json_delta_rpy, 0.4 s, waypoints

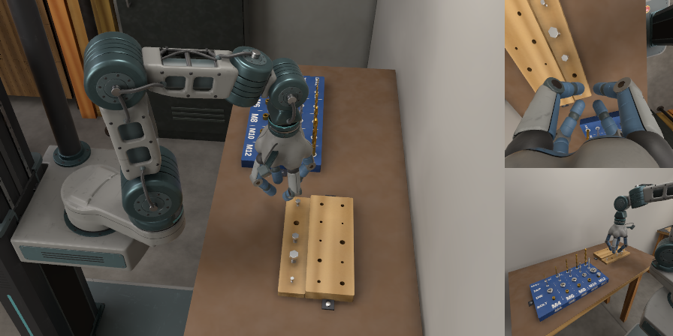R 462 24 105, 0 1 -100, -47 88 1, 29, tips 0 -24 158, 24 0 157, 0 24 157, -23 0 157. Base. Camera 510 -789 980, -9 70 -71, 99 12 -2

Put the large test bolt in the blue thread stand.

{"arm": {"position": {"x": 28.1, "y": -109.3, "z": -32.6}, "rotation": {"roll": -0.7, "pitch": 0.0, "yaw": 15.3}, "thumb": {"thumb_x": 0.0, "thumb_y": 0.2, "thumb_z": -0.8}, "index": {"index_x": 0.1, "index_y": 0.0, "index_z": 0.0}, "middle": {"middle_x": 0.0, "middle_y": 0.1, "middle_z": 0.0}, "ring": {"ring_x": -0.1, "ring_y": 0.0, "ring_z": 0.0}}}
